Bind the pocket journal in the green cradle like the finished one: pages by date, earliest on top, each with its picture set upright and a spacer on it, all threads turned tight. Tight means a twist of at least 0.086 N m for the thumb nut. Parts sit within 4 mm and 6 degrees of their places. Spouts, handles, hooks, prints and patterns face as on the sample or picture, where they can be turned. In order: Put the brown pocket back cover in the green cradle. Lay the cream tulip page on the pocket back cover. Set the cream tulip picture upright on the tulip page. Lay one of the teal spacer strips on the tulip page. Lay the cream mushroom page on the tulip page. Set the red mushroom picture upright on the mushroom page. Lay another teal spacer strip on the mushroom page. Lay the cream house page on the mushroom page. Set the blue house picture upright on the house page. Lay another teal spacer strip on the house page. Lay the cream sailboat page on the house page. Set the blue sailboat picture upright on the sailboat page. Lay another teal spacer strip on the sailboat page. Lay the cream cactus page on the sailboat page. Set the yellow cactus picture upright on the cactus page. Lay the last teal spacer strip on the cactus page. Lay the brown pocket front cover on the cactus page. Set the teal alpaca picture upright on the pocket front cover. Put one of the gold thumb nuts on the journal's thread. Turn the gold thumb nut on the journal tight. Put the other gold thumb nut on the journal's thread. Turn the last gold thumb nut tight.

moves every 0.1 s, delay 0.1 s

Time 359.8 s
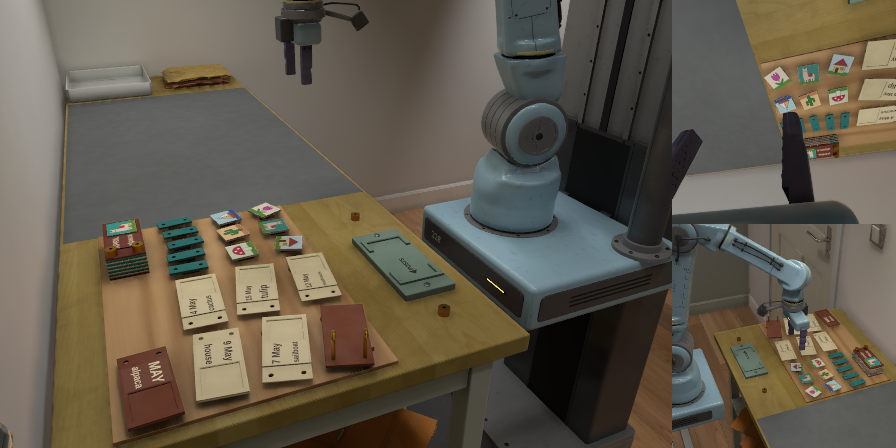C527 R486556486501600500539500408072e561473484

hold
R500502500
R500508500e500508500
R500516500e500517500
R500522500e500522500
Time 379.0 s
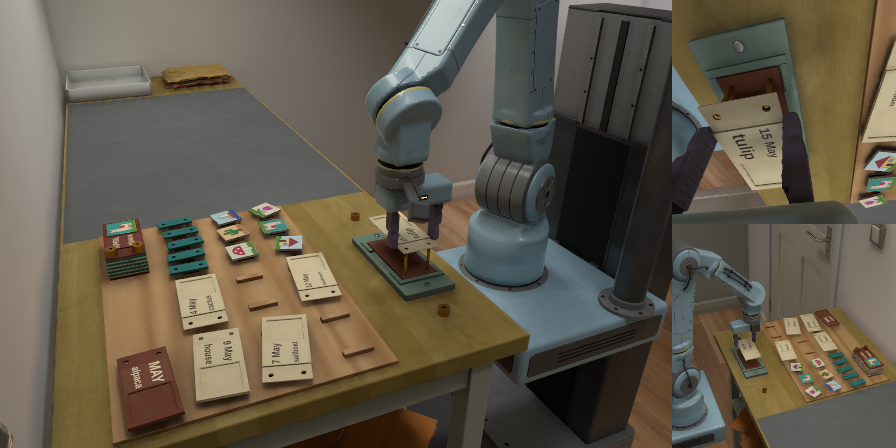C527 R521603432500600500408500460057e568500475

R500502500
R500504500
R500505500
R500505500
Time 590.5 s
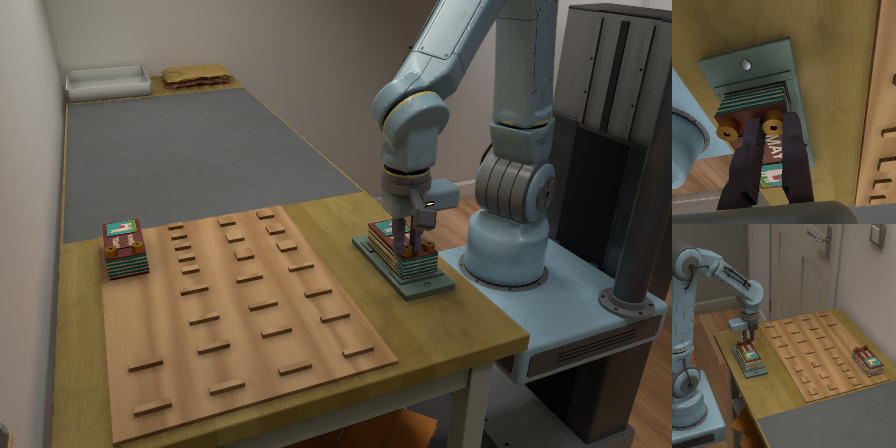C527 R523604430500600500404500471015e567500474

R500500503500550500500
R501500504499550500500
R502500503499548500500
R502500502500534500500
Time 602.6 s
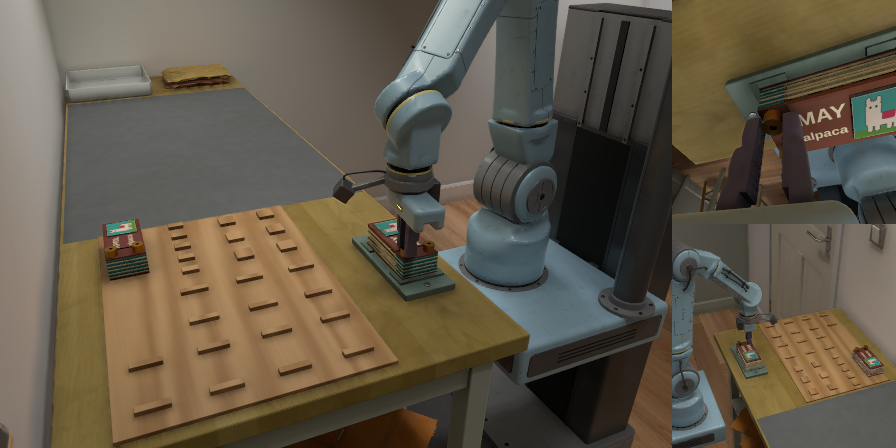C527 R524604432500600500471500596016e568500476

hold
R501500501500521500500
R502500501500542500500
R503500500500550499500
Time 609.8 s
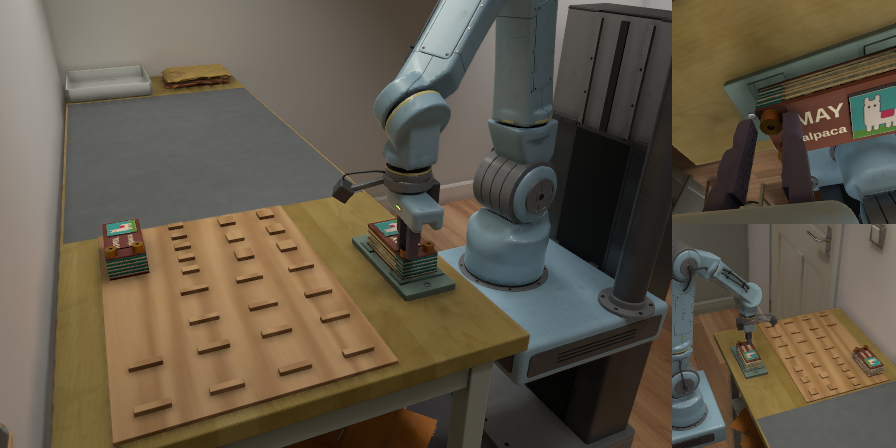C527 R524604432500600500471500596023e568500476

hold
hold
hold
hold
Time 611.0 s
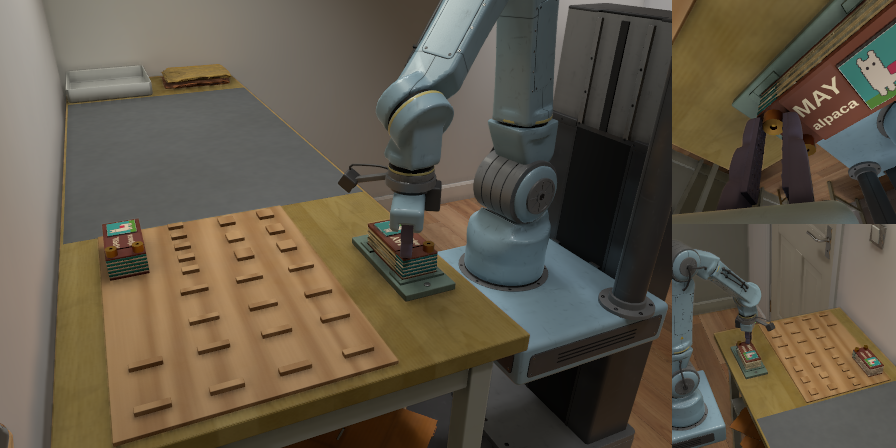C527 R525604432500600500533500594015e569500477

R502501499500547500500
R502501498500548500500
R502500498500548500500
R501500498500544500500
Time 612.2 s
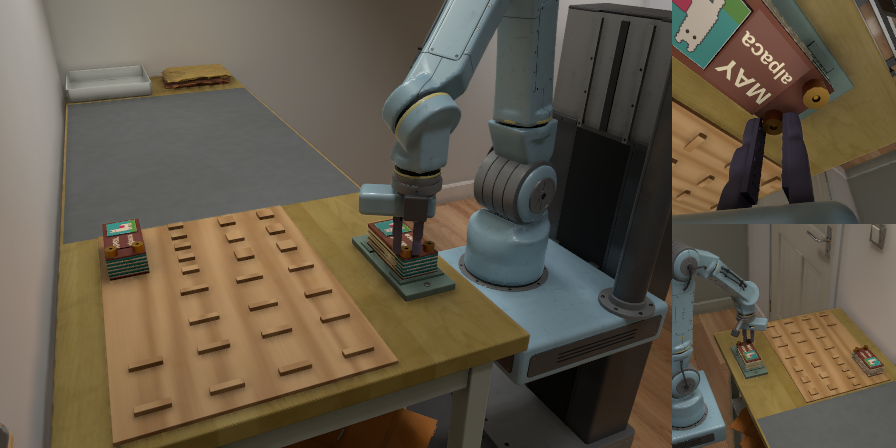C527 R526604430500600500598500482015e568500476

R499501498500545500500
R498501498500549500500
R498500499500548499500
R498500499500538499500
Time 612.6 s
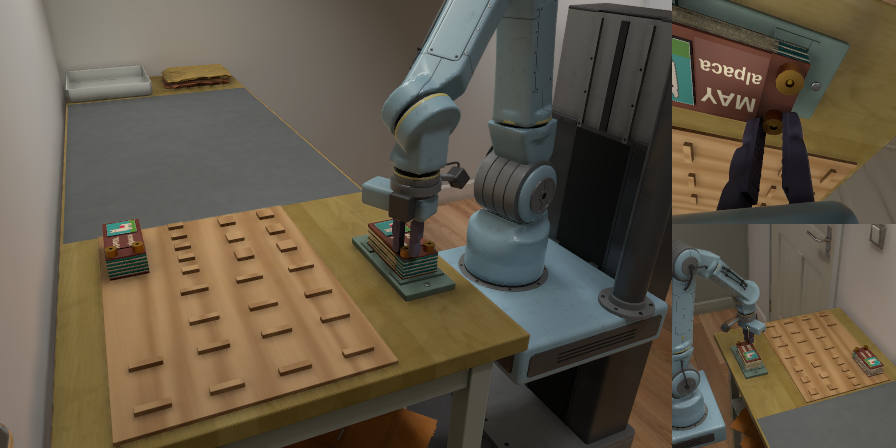C527 R526604429499600500573500432015e568500475

R499501500500525499500
R500501500500518500500
R500500500499517500500
R500500500499517500500
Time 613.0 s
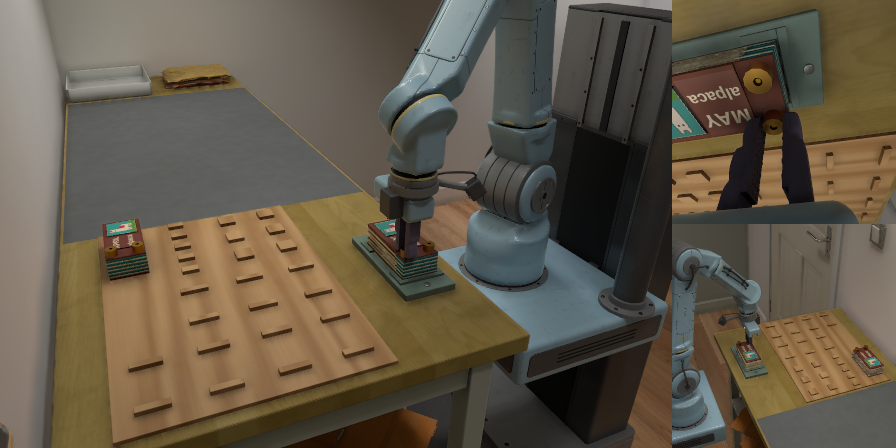C527 R525604428500600500538500407015e567500474

R499500500500517499500
R499500500500523499500
R498500500499536499500
R498500501499542500500
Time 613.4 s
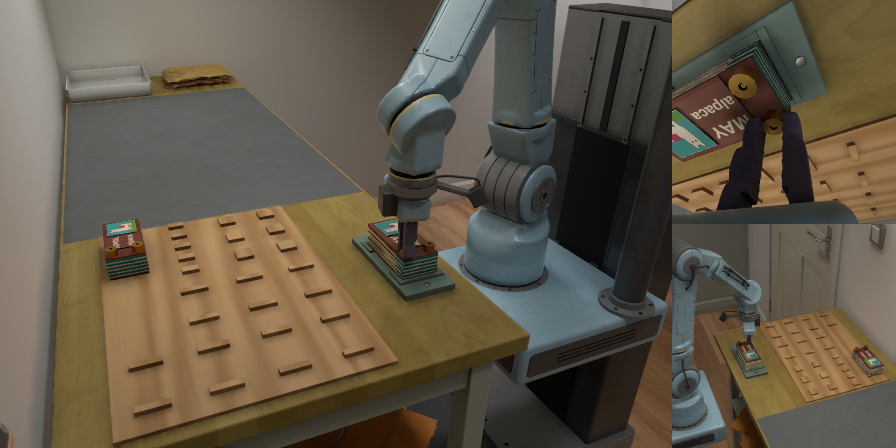C527 R524604428500600500510500400015e567500474

R500500500500494500500
hold
R501500500
hold
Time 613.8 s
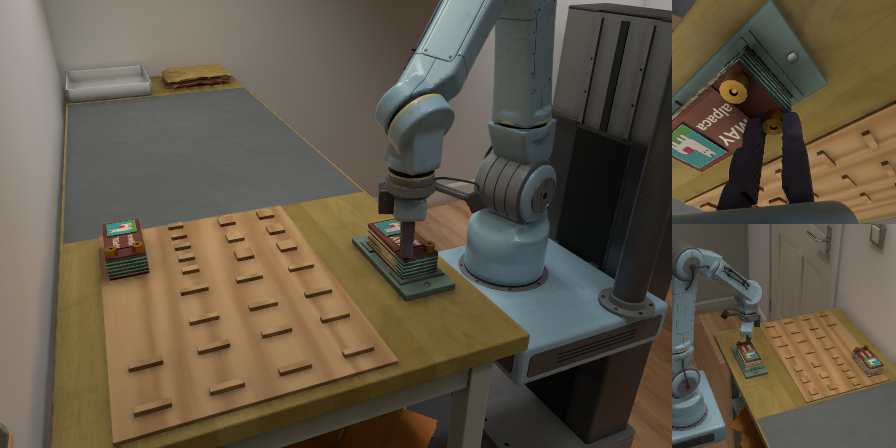C527 R524604428500600500498500400015e567500474

hold
R500500500500499500510
R500499500501500500506
R500492499
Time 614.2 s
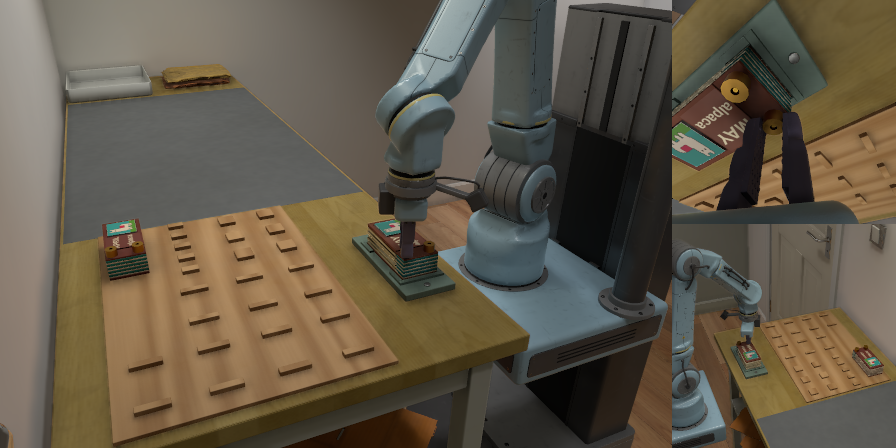C527 R524604428500600500499500400021e567500474

R498483497500500500525
R490469493
R482459488
R478455486
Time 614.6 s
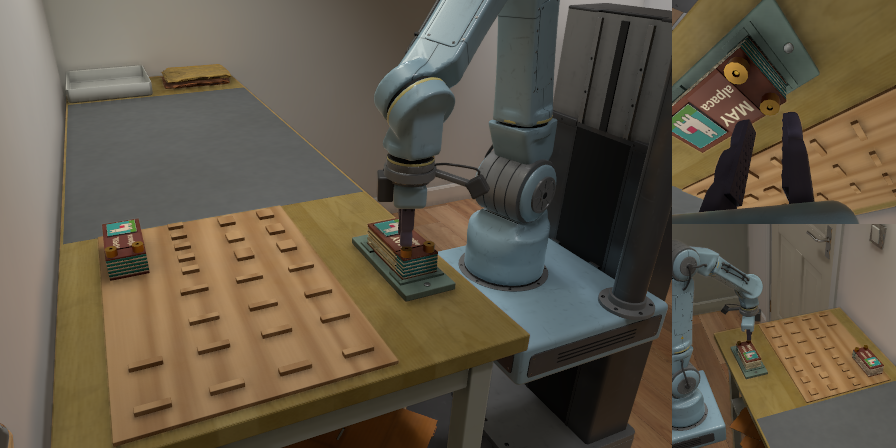C527 R521594426500600500499500400035e569500476

R479455487
R486465491
R494476496
R498486499
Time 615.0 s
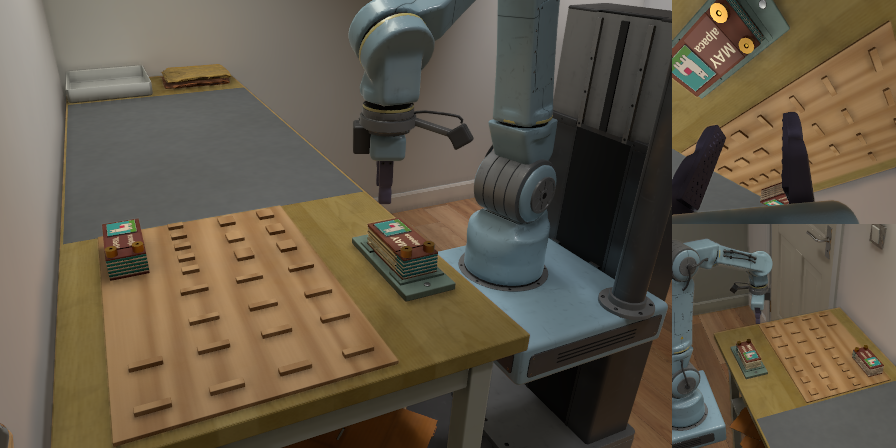C527 R514578421500600500499500400050e569500476

R499492500
hold
R500499500
hold
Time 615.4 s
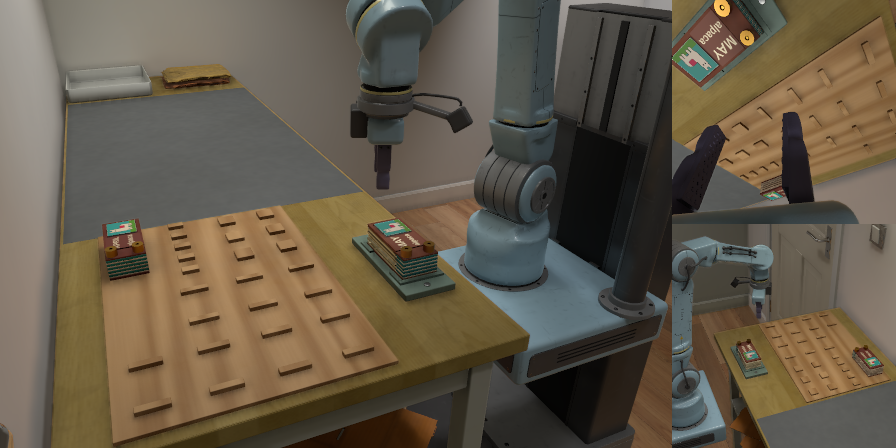C527 R514574421500600500499500400050e569500477

hold
hold
hold
hold
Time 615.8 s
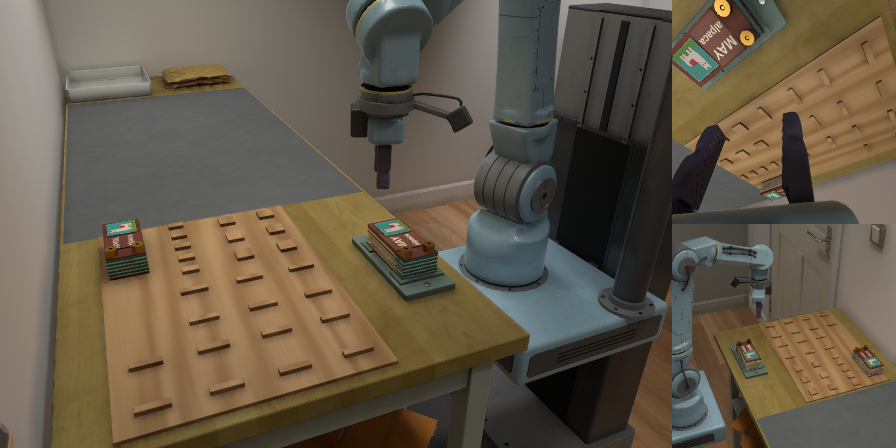C527 R514574421500600500499500400050e569500477

hold
hold
hold
hold
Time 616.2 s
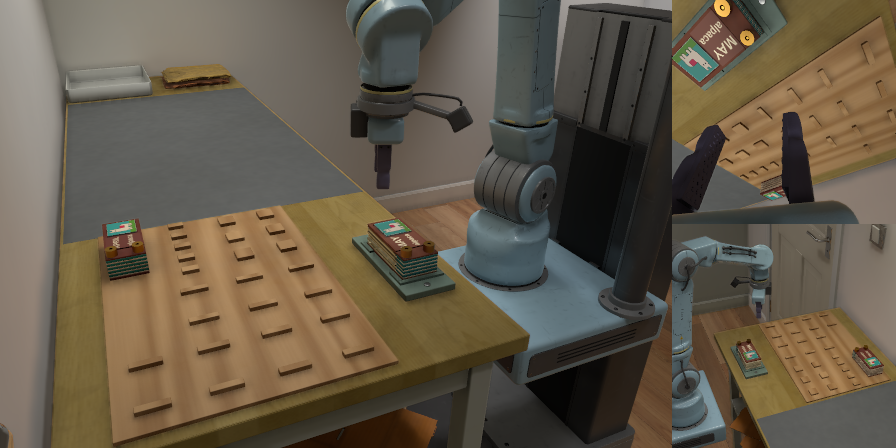C527 R514574421500600500499500400050e569500477

done
